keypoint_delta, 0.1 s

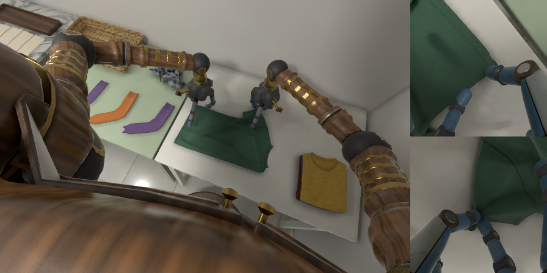R 288 881 557, 0 100 0, -93 0 37, 0, tips 0 -10 179, 116 0 177, 1 9 179, -124 0 174. L -22 863 574, 0 100 -1, -93 0 38, 40, tips 0 30 179, 146 0 157, 0 -30 179, -146 0 157. Base. Camera 915, 0 91 41, 100 0 0

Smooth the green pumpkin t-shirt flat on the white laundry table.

R500500500504500498496500502t500525482i500500500m500464472r495500497 L502512500504500499496500502t500500500i500500500m500499500r500500500 B500500500
